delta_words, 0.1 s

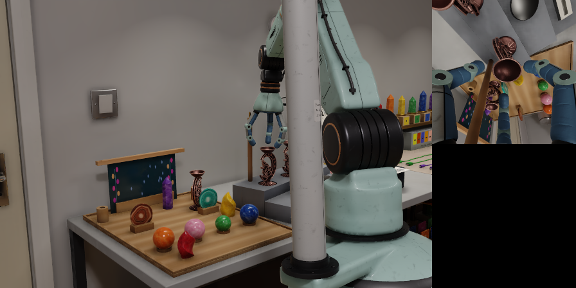R 148 256 1422, -7 100 -2, -26 -4 -97, 66, tips 0 -41 147, 35 20 146, -36 20 147. Base. Camera 469, 0 18 98, 100 2 0

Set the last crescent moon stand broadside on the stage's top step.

R left 10 up 3 near 3 cw 9 close 3t500502499i498499499m502499499 B500500500
